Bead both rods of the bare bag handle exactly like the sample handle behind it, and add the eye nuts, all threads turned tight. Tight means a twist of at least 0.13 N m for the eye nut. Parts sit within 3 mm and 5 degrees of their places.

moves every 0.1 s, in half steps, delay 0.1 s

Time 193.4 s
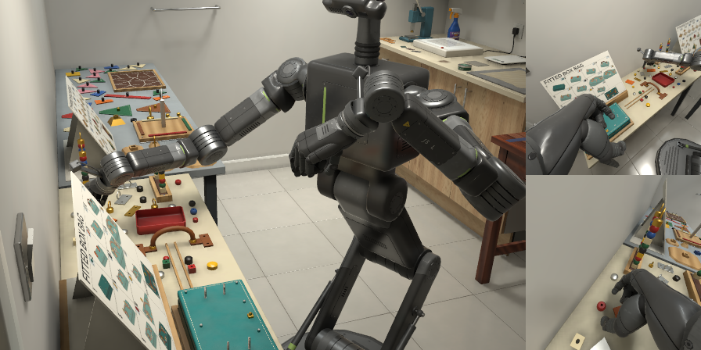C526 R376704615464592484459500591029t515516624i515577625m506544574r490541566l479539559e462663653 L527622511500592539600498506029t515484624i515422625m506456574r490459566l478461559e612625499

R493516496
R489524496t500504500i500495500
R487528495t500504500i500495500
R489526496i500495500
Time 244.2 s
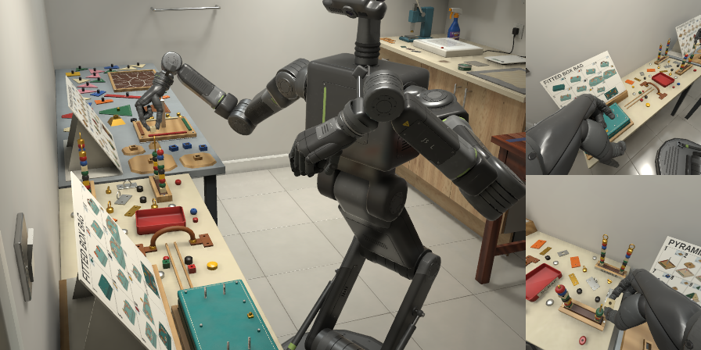C526 R413665698519592465406507467005t515532624i516560625m507545563r490542556l478542551e489662715 L527622511500592539600498506029t515484624i515422625m506456574r490459566l478461559e612626499

R508504482499498502500
R506504485
R504504489499500502500
R503506495
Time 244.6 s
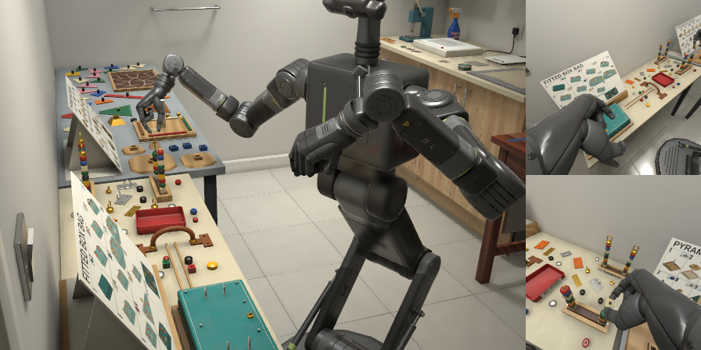C526 R414666695518592465406505465005t515532624i516560625m507545563r490542556l478542551e491664714 L527622511500592539600498506029t515484624i515422625m506456574r490459566l478461559e612626499

R502510497t502513496r500501500
R501514498
R501518498
R501530498
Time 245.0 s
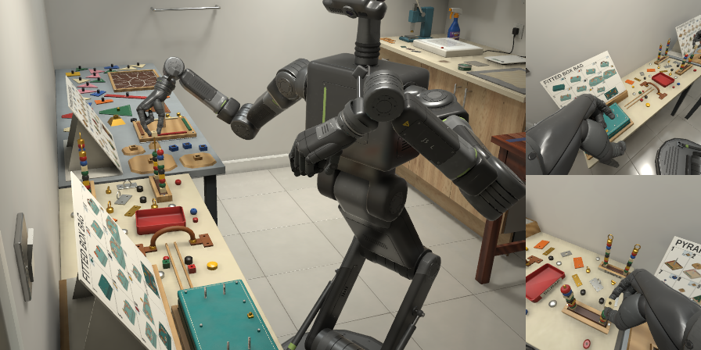C526 R414669695518592464406505466005t516532624i516560625m507545563r490543556l478542551e492666713 L527622511500592539600498506029t515484624i515422625m506456574r490459566l478461559e612626499

R501546498
R501556498
R501552498
R501534498
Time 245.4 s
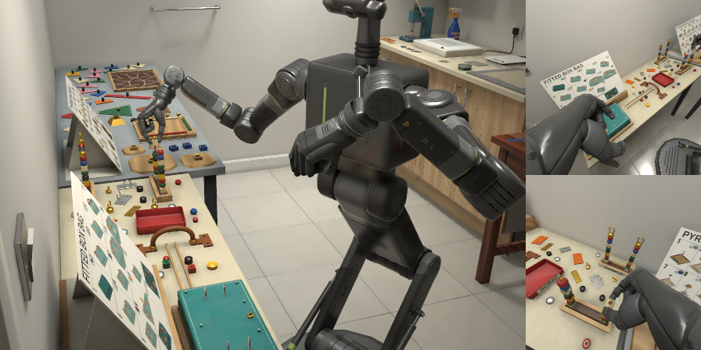C526 R414677695518592464406505466005t516532624i516560625m507545563r490543556l478542551e494669712 L527622511500592539600498506029t515484624i515422625m506456574r490459566l478461559e612626499

hold
R501500498502500501500
hold
hold
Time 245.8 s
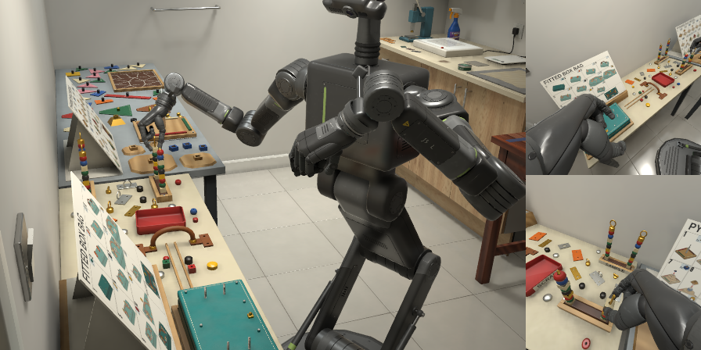C526 R414681695518592465406505466005t516532624i516560625m507545563r490543556l478542551e496670711 L527622511500592539600498506029t515484624i515422625m506456574r490459566l478461559e612626499

R501496498500492500500
R499496497500484500500
R499496497500486500500
hold
